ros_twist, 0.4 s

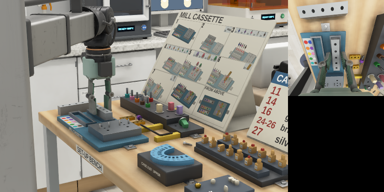R 581 -535 40, 0 0 -100, -1 -100 0, 30. Camera -529 -24 390, 84 -49 -25, -50 -86 -1

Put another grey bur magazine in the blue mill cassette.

twist: {linear: {x: 0.009, y: 0.000, z: 0.047}, angular: {x: 0.00, y: 0.00, z: -0.20}}
gripper: {position: 0.034}
